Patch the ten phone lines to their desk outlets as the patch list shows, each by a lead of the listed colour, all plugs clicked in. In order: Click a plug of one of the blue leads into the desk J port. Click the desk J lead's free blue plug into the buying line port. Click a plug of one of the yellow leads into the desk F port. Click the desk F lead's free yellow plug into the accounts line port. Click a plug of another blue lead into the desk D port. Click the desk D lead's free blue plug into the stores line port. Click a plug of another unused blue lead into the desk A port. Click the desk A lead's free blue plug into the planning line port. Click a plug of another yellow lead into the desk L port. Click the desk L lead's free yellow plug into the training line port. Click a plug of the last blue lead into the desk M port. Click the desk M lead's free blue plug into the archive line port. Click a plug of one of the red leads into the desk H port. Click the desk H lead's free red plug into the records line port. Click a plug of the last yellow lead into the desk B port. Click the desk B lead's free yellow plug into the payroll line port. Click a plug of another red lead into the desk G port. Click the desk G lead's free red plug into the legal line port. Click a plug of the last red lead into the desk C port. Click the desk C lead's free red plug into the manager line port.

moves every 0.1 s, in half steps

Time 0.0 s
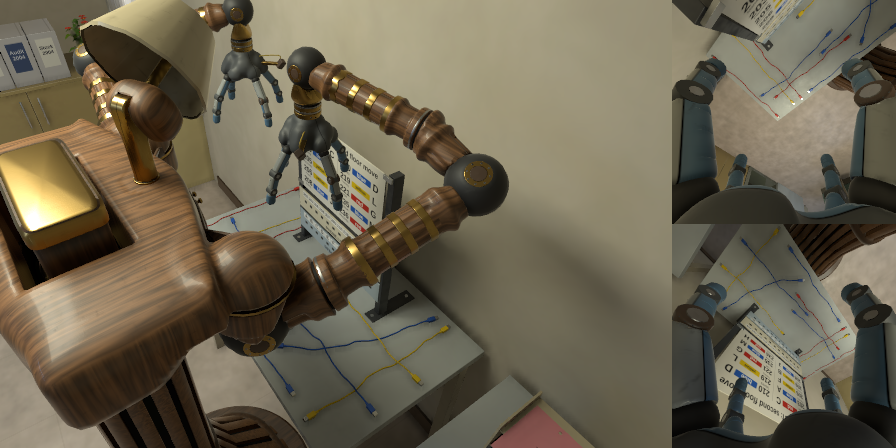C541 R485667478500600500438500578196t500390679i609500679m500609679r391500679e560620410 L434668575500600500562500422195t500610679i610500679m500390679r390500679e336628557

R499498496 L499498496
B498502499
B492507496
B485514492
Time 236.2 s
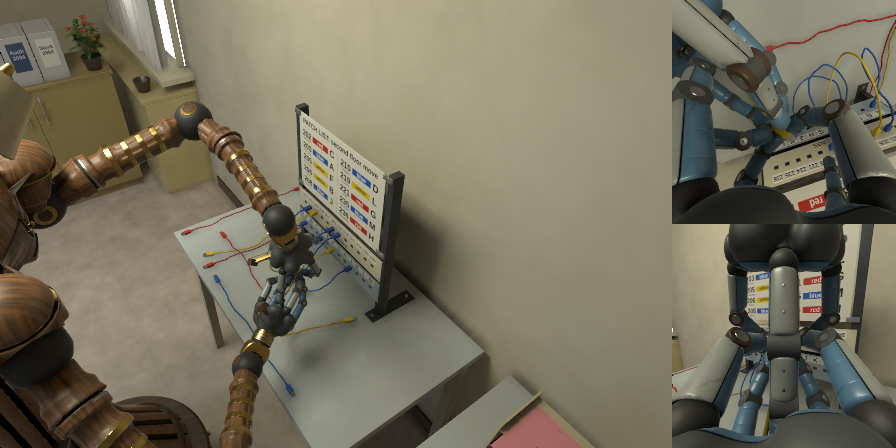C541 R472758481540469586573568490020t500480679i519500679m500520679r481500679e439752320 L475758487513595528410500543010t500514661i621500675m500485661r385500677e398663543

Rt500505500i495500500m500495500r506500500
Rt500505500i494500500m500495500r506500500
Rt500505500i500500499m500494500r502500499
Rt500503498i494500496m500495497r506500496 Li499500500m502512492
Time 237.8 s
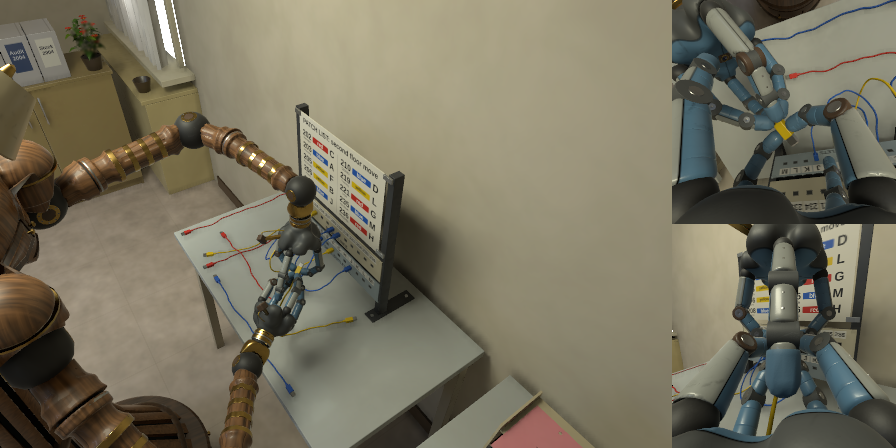C541 R472758481540469586573568490003t500489676i512500677m499511677r489499677e439752320 L474757487495599489410500543014t500517662i617500677m499483662r385500677e393677554

Rt500509495i483500490m501485491r517500490 L497472503500500500500t500502499m500498499
Ri482501489m500484490r518501488 L499444507
R497496500t500510493i481501488m500483489r519501487 L494422511500502500500t500501501i513500493m500499501r486500493e496466499
R497488492501500499500i480500488m500482489r520501487 L470416527501516499500t500501501i517500490m500499501r483500491e476456516
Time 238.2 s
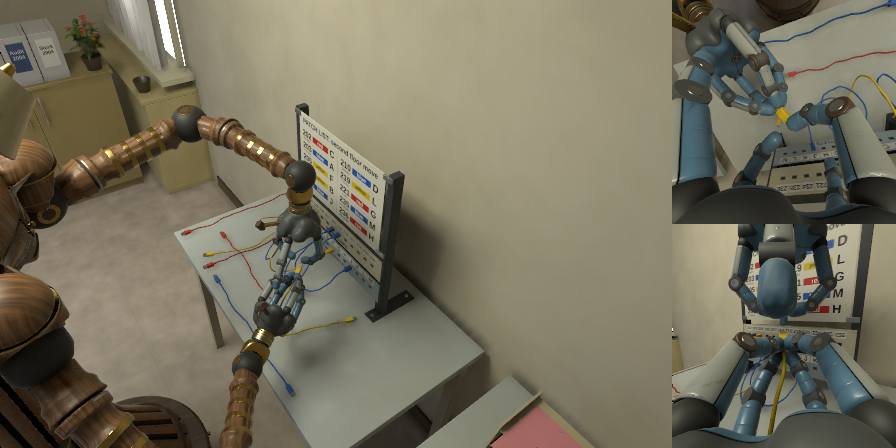C541 R472758481540469586573568490002t500489676i512500677m499511677r489499678e439752320 L474744489495599489411500545018t500519662i624500673m500481661r377500674e391671554

R497474480506500497500t500511494 L445424544503532497500t500501501i517500490m500499501r483500490e455460534
R494454463510500496500 L424436559503544494500t500501501i515500489m500499501r484500489e436470549
R496434448514500494500m501482488 L409446568504552496500t500501501i511500491r486500490e424476557
R496420436517498494500t500511493i480500487 L404450571504554496500i505500496e418484557
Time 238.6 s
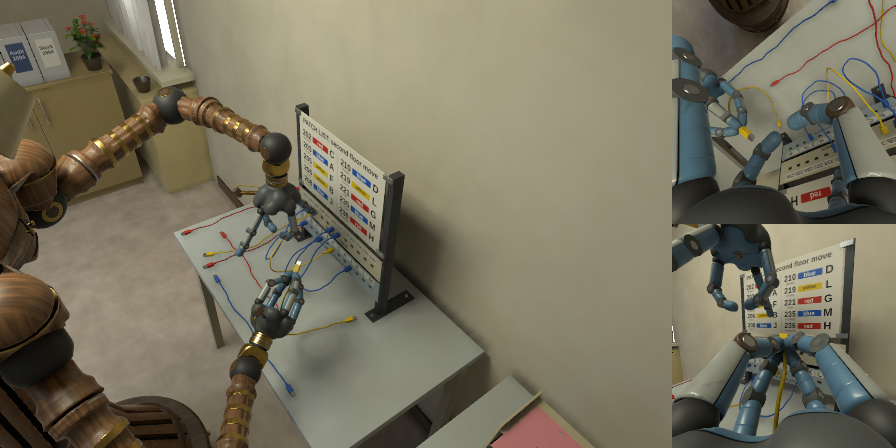C541 R471746471539461583575566495002t500489677i512500678m499511677r489499678e437748313 L457730502497600494431502573020t500520663i639500663m499480662r357500660e377663566

R496416431517498494500r521501487 L405452569504554496500i508500493r496500496e414486552
R496412428517498497500 L408452569506552497500i505500496r498500498e414488547
R496412428517498497500 L409454568504552499500i504500497r496500497e412490542
R496412428517498497500 L418460559504546499500
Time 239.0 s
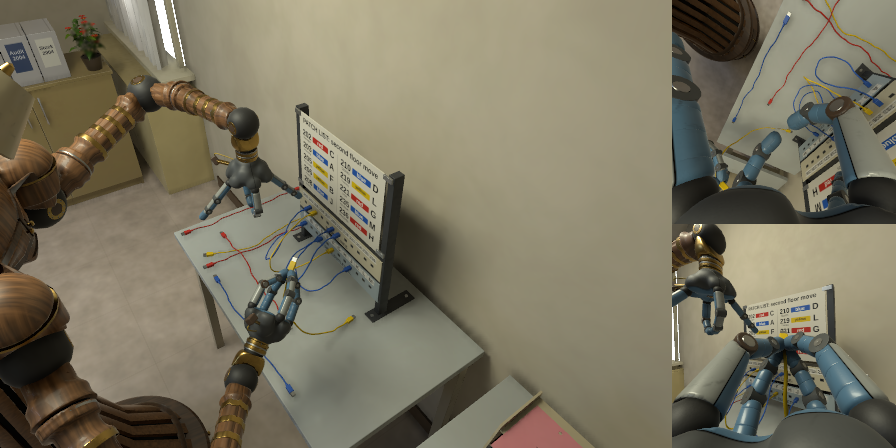C541 R470727455537451579577564504002t500489677i512500678m499511677r490499678e434738301 L438720518499600498465502594020t500520663i646500658m499480662r355500659e356660578

R494414435516500499500e480460452 L429466551504538499500r498500498
R493428459510504501500 L450476535503528500500
R490452493503506506500 L470486521501516501500
R487498547493512510500e506550537 L487494510501508501500
